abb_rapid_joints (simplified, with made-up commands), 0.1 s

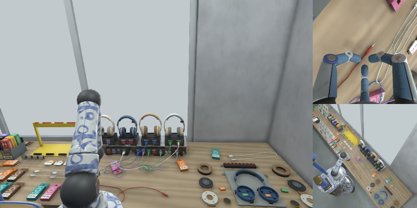R joints -11 45 8 128 113 18 -109, 417 212 39, 13 42 -90, 96 16 21, 21, tips 0 -19 133, 16 9 133, -16 9 132. Torso joints 590. Base. Camera -318 -284 784, 94 8 -33, 7 -100 -4
MoveAbsJ [-11.1,45.5,7.6,127.5,113.4,17.9,-108.8], v10, fine, tool0;
g_MoveTo 20.9;
Set_thumb [0.0,-18.6,132.7];
Set_index [15.6,9.0,132.5];
Set_middle [-16.4,9.2,132.5];
Set_torso [589.6];
Set_base [0.0,0.0,0.0];

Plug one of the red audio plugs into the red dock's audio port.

MoveAbsJ [-8.6,50.7,10.5,120.0,87.5,16.4,-95.6], v300, fine, tool0;
g_MoveTo 21.1;
Set_thumb [0.0,-18.5,132.8];
Set_index [15.4,9.0,132.6];
Set_middle [-16.0,8.9,132.8];
Set_base [-0.1,0.2,0.0];
